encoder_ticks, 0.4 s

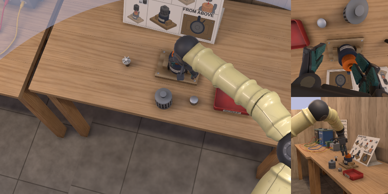R joints 123 8 64 92 -64 -63 77, 737 188 155, 17 11 -98, 5 99 13, 80. Torso joints 494. Camera 148 -124 1507, 28 26 -92, 52 -85 -8
3448,2142,2778,3092,1321,1337,2925,80,494

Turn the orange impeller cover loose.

3466,2065,2725,2976,1462,1283,3321,80,494
